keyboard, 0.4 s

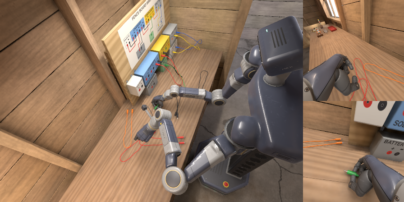R -132 1039 669, -27 90 -34, -77 1 64, 1, tips 18 34 106, 19 57 108, 7 44 63, -10 42 57, -22 41 52. L -207 868 384, -32 90 30, 69 0 73, 11, tips 17 -29 107, 17 -65 108, 6 -43 74, -10 -41 66, -22 -39 59. Base. Camera 1047, -13 81 58, 99 16 0

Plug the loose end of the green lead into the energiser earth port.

R> d19 r66 s10 k3 j2 x1 middle 0 1 -1 ring -1 1 -1 little 0 1 -1 L> x1
